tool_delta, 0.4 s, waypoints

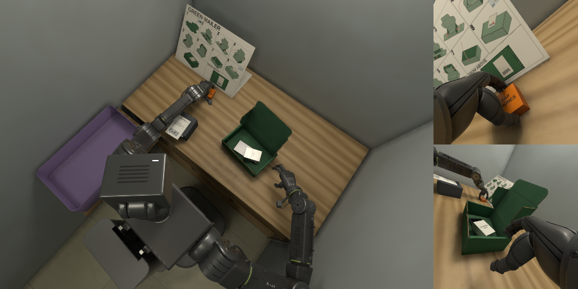R 268 1077 208, -27 92 28, -4 -30 95, 60, tips 12 3 105, 20 75 106, 5 76 105, -8 34 55, -18 33 51. L -35 1185 694, 6 99 12, -43 14 -89, 49, tips 12 -7 105, 20 -69 105, 5 -69 105, -8 -33 50, -18 -33 45. Base. Camera 1223, 1 95 32, 100 -1 0

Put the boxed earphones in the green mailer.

R500500500500500500501t500499500i501500500m500500499r500500499l500500500 L501496458500500501485t501474496i499513499m500512498r500499498l500499498 B500500500
